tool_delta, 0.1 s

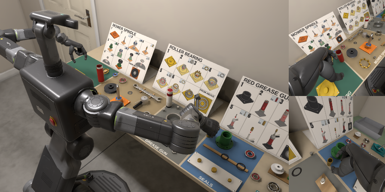R 326 981 874, 11 93 36, 96 0 -28, 23, tips 15 21 124, 15 73 125, 6 43 74, -10 40 66, -21 39 60. L -401 852 1340, 16 94 -31, -88 0 -47, 35, tips 15 -12 124, 15 -81 126, 6 -44 74, -10 -40 66, -21 -39 59. Base. Camera 1054, 0 65 76, 100 0 0

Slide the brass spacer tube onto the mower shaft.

R503503512500500500501t500499500i500500500m500500500r500500500l501500500 L500500500500500500501t500501500i500499500m500500499r500500500l500500499 B500500500
